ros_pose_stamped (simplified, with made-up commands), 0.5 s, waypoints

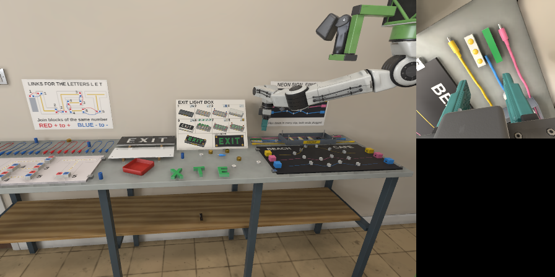R 839 312 104, 5 4 -100, 95 -30 4, 50. Base. Camera -451 825 537, 93 -12 -36, -12 -99 2
pose: {position: {x: 0.8388, y: 0.3124, z: 0.1042}, orientation: {x: 0.805, y: 0.592, z: 0.032, w: 0.001}}
gripper: {position: 0.0497}
base: {forward: 0.0000, left: 0.0000, turn_left: 0.000}

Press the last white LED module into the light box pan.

pose: {position: {x: 0.8389, y: 0.3474, z: 0.1035}, orientation: {x: 0.763, y: 0.645, z: 0.037, w: -0.003}}
base: {forward: 0.0000, left: -0.0005, turn_left: 0.000}
